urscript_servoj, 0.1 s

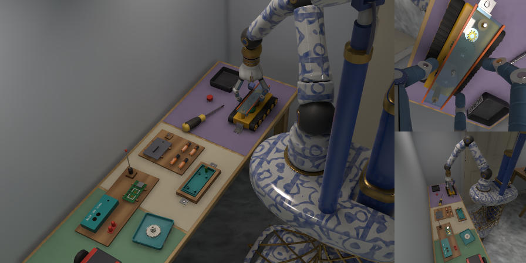R joints 56 35 26 116 -25 36 -14, 398 -235 851, 0 1 -100, 100 1 0, 74, tips 0 -45 146, 39 22 147, -39 22 147. Torso joints 529. Base. Camera -288 1042 2102, 42 -57 -70, -84 -55 -6
servoj([0.9857, 0.6036, 0.4571, 2.0184, -0.4383, 0.6215, -0.2500])
rq_move(123)
set_thumb([0.000, -0.045, 0.146])
set_index([0.039, 0.022, 0.147])
set_middle([-0.039, 0.022, 0.147])
set_torso([0.529])
set_base([0.000, 0.000, 0.0000])

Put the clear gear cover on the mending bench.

servoj([0.9894, 0.6263, 0.4620, 2.0187, -0.4691, 0.6070, -0.2245])
rq_move(122)
set_torso([0.530])
set_base([0.000, 0.000, -0.0001])
